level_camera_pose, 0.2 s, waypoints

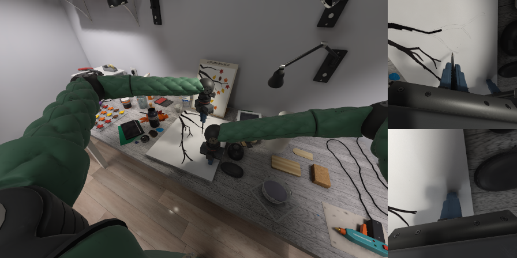R 89 615 430, 0 100 0, 91 0 -41, 0. L 54 495 644, -1 100 0, 60 0 -80, 7. Base. Head 21 41. Camera 1405, 0 66 75, 100 0 0
R522654358500600500591500459000 L513624411499600500560500420007 B500500500 E500500

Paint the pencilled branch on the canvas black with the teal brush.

R522655358500600500591500459000 L514626411499600499560500420000
